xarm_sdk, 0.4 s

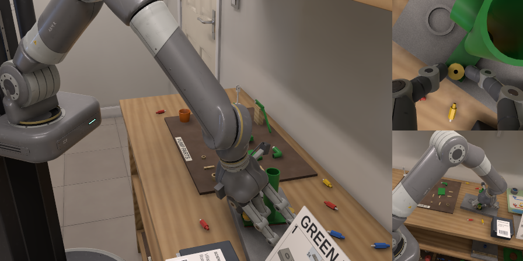R 660 -28 62, 13 32 -94, 88 -48 -4, 24, tips 0 -27 176, 30 124 157, 0 21 178, -30 122 160. Camera 818 -793 675, -31 83 -46, 94 35 0
arm.set_servo_cartesian([659.8, -27.7, 62.3, -177.5, -20.0, 60.4])
arm.set_gripper_position(134)
arm.move_thumb(0.0, -26.6, 175.9)
arm.move_index(30.3, 124.1, 157.3)
arm.move_middle(0.0, 20.8, 177.6)
arm.move_ring(-30.3, 121.9, 159.6)

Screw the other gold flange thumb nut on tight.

arm.set_servo_cartesian([658.6, -26.7, 62.0, -177.4, -19.9, 51.3])
arm.set_gripper_position(31)
arm.move_thumb(0.0, -20.0, 173.6)
arm.move_index(30.3, 119.3, 160.6)
arm.move_middle(0.0, 11.0, 174.4)
arm.move_ring(-30.3, 117.6, 163.6)
